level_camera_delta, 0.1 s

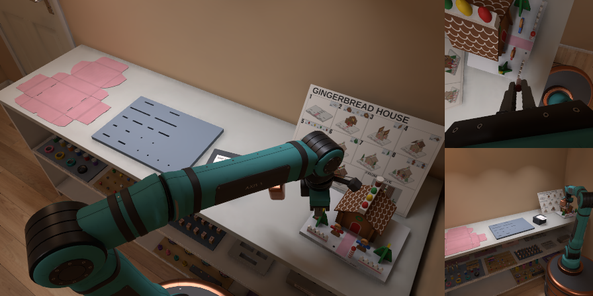R 225 810 538, 13 99 -1, -14 1 -99, 12. Camera 959, -3 72 69, 100 5 0

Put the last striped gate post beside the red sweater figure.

R548537464498502499488
